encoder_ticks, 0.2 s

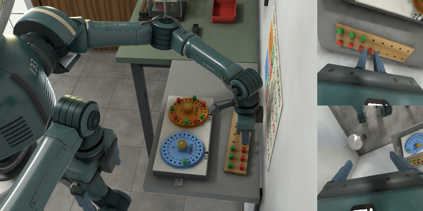R joints 102 34 -79 119 -73 100 -92, 344 -92 247, 0 0 -100, 0 100 0, 110. L joints 74 38 -77 70 -105 85 -138, 577 274 48, 6 1 -100, -19 98 0, 20. Torso joints 414. Base. Camera 653 -405 885, -31 62 -72, 93 36 -9
3204,2433,1147,3401,1218,3187,996,110,2885,2484,1170,2844,849,3019,473,20,414,0,0,2048

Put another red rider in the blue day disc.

3204,2432,1147,3401,1218,3187,996,110,2877,2481,1168,2838,845,3009,471,20,414,0,0,2048
